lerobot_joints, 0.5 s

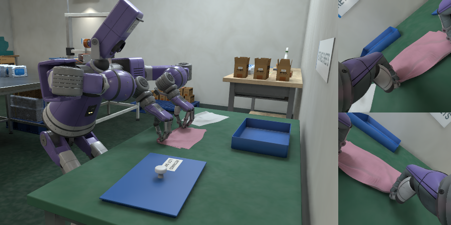R joints 136 33 -101 121 53 -75 87, 524 -20 20, 5 1 -100, 99 16 5, 0, tips 15 33 123, 19 46 124, 4 46 124, -13 50 122. L joints -47 123 82 136 50 -85 91, 493 168 19, 5 1 -100, -99 -16 -5, 1, tips 15 -30 123, 19 -44 123, 5 -47 124, -13 -50 122. Torso joints 248. Base. Camera 1182 -864 386, -58 78 -24, 79 61 3
{"right_j1.pos": 136.2, "right_j2.pos": 32.7, "right_j3.pos": -101.0, "right_j4.pos": 121.3, "right_j5.pos": 52.9, "right_j6.pos": -75.4, "right_j7.pos": 87.0, "right_grip.pos": 0, "right_thumb_x.pos": 15.3, "right_thumb_y.pos": 32.8, "right_thumb_z.pos": 123.4, "right_index_x.pos": 19.1, "right_index_y.pos": 46.4, "right_index_z.pos": 123.8, "right_middle_x.pos": 3.7, "right_middle_y.pos": 46.5, "right_middle_z.pos": 123.6, "right_ring_x.pos": -13.0, "right_ring_y.pos": 50.3, "right_ring_z.pos": 122.0, "left_j1.pos": -47.4, "left_j2.pos": 122.8, "left_j3.pos": 82.3, "left_j4.pos": 135.5, "left_j5.pos": 49.9, "left_j6.pos": -85.2, "left_j7.pos": 90.9, "left_grip.pos": 1, "left_thumb_x.pos": 15.3, "left_thumb_y.pos": -29.5, "left_thumb_z.pos": 123.1, "left_index_x.pos": 19.5, "left_index_y.pos": -44.2, "left_index_z.pos": 123.4, "left_middle_x.pos": 4.5, "left_middle_y.pos": -46.7, "left_middle_z.pos": 123.7, "left_ring_x.pos": -12.8, "left_ring_y.pos": -49.8, "left_ring_z.pos": 121.8, "t1.pos": 247.6, "forward.pos": 0.0, "left.pos": 0.0, "turn_left.pos": 0.0}

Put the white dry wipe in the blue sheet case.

{"right_j1.pos": 136.2, "right_j2.pos": 32.7, "right_j3.pos": -101.0, "right_j4.pos": 121.3, "right_j5.pos": 52.9, "right_j6.pos": -75.4, "right_j7.pos": 87.0, "right_grip.pos": 32, "right_thumb_x.pos": 15.3, "right_thumb_y.pos": 23.8, "right_thumb_z.pos": 124.4, "right_index_x.pos": 20.9, "right_index_y.pos": 70.7, "right_index_z.pos": 125.5, "right_middle_x.pos": 3.7, "right_middle_y.pos": 69.0, "right_middle_z.pos": 125.4, "right_ring_x.pos": -12.4, "right_ring_y.pos": 69.4, "right_ring_z.pos": 121.3, "left_j1.pos": -47.4, "left_j2.pos": 122.8, "left_j3.pos": 82.3, "left_j4.pos": 135.5, "left_j5.pos": 49.9, "left_j6.pos": -85.2, "left_j7.pos": 90.9, "left_grip.pos": 32, "left_thumb_x.pos": 15.3, "left_thumb_y.pos": -24.5, "left_thumb_z.pos": 125.1, "left_index_x.pos": 21.1, "left_index_y.pos": -70.1, "left_index_z.pos": 125.6, "left_middle_x.pos": 4.0, "left_middle_y.pos": -69.9, "left_middle_z.pos": 125.5, "left_ring_x.pos": -12.3, "left_ring_y.pos": -70.0, "left_ring_z.pos": 121.1, "t1.pos": 247.6, "forward.pos": 0.0, "left.pos": 0.0, "turn_left.pos": 0.0}
